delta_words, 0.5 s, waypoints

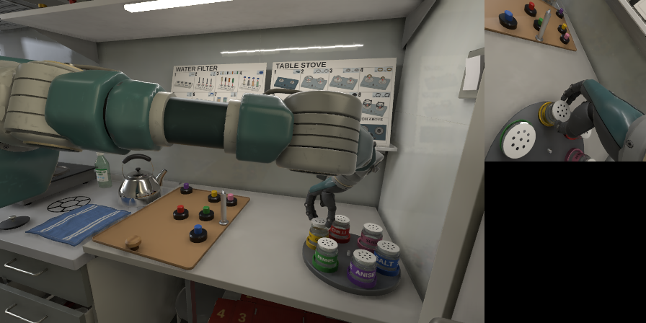R 228 342 615, 3 100 -7, -45 7 89, 42, tips 15 17 124, 24 75 125, 6 74 126, -10 41 58, -22 41 52. Base. Camera 1303, 0 27 96, 100 0 0

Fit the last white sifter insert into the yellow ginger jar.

R left 1 down 8 away 2 tipaway 4 tipleft 2 close 14t500506499i500496500m500498499r500500500l500500500 B501500500
